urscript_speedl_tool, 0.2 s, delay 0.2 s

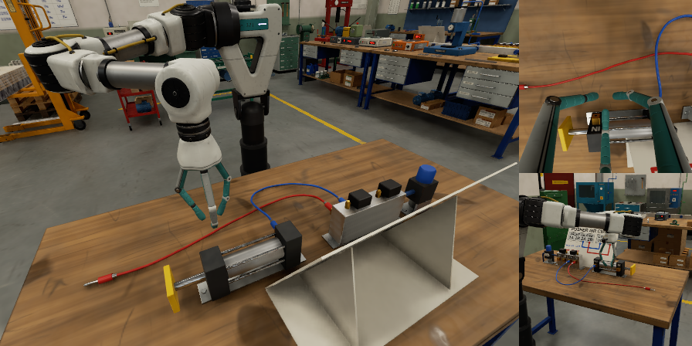R -125 387 435, 1 100 0, 99 -1 -17, 33, tips 0 -22 200, 20 12 199, -20 11 200. Base. Camera 496, -2 53 85, 100 4 0

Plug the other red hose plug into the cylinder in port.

speedl(in_tool([-0.138, -0.140, 0.027, -0.01, 0.01, 1.02]), a=5)
rq_move(207)
set_thumb([0.000, 0.000, 0.000])
set_index([0.000, 0.000, 0.000])
set_middle([0.000, 0.000, 0.000])
set_base([0.000, 0.000, 0.00])
